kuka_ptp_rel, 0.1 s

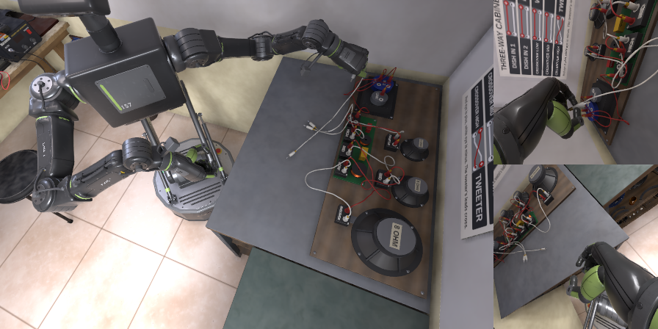R joints 74 14 -67 103 79 -71 107, 373 160 174, -52 70 -49, 77 15 -62, 11, tips 18 28 107, 18 65 107, 7 44 74, -10 40 66, -22 39 59. L joints -29 56 66 108 32 -81 -15, 265 727 170, -16 62 -77, -92 -37 -10, 0, tips 19 -35 106, 19 -55 109, 7 -45 62, -11 -42 56, -22 -42 51. Torso joints 301. Base. Camera 775 176 807, -46 9 -88, 36 93 -9

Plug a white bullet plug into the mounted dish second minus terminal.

L: PTP_REL {A1 -0.02, A2 3.33, A3 -3.43, A4 -6.31, A5 -3.45, A6 4.12, A7 1.18}
